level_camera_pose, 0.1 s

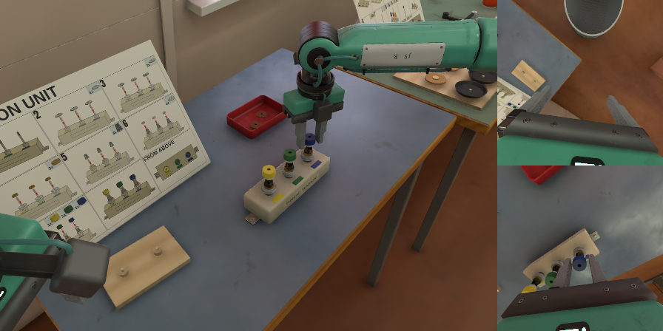R 113 536 636, 1 100 0, 92 0 40, 33. L -187 330 122, 0 100 0, -24 0 -97, 110. Base. Camera 636, -2 69 72, 100 3 0
R528634409501600500592500540033 L453582281500600500476500403110 B500500500

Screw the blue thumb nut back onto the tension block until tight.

R528634409501600500571500570033
